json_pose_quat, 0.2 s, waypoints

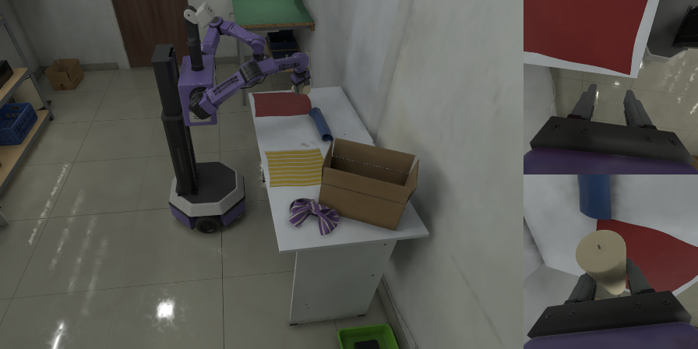R 603 14 141, 16 29 -94, -88 -39 -27, 51. L 385 266 101, 0 0 -100, -100 0 0, 50. Base. Camera 240 -1696 1102, 6 73 -68, 100 -9 -1
{"right": {"position": [0.603, 0.014, 0.141], "rotation": [0.167, -0.832, 0.528, 0.009], "gripper": 0.051}, "left": {"position": [0.385, 0.266, 0.101], "rotation": [0.000, -0.706, 0.708, 0.000], "gripper": 0.050}, "base": [0.000, 0.000, 0.000]}

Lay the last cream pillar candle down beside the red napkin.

{"right": {"position": [0.571, 0.048, 0.124], "rotation": [0.186, -0.782, 0.589, 0.082], "gripper": 0.042}}
